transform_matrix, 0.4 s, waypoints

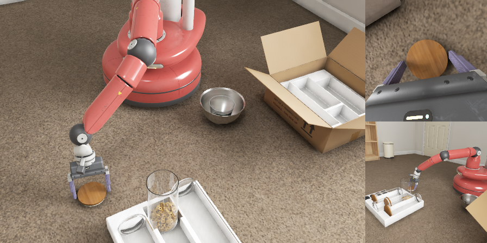R 741 36 27, 31 20 -93, 55 -83 0, 110. Camera 1457 553 1138, -71 -19 -67, -28 96 3
matrix: 0.775 0.550 0.312 0.741 0.511 -0.835 0.204 0.036 0.372 0.002 -0.928 0.027; gripper: 0.110

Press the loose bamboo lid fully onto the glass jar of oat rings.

matrix: 0.774 0.552 0.312 0.742 0.513 -0.834 0.203 0.036 0.372 0.003 -0.928 0.022
